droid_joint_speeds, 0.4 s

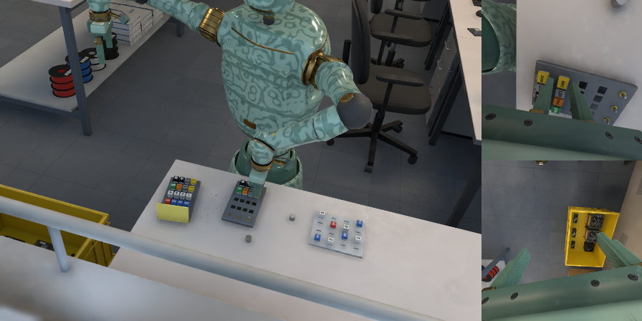R joints 145 75 -113 102 -125 134 -153, 443 -438 1054, 0 0 -100, 76 65 0, 110. L joints -55 137 38 125 107 -57 18, 383 219 793, -12 -7 -99, 91 38 -14, 27. Torso joints 237. Base. Camera 1284 802 1817, -61 -45 -65, -64 77 7

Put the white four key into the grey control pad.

[0.00, 0.00, 0.00, 0.00, 0.00, 0.00, 0.00, 0.00, 0.32, -0.70, -0.26, 0.21, -0.05, -0.49, -1.24, 0.75, 0.001, 0.000, 0.000, 0.000]
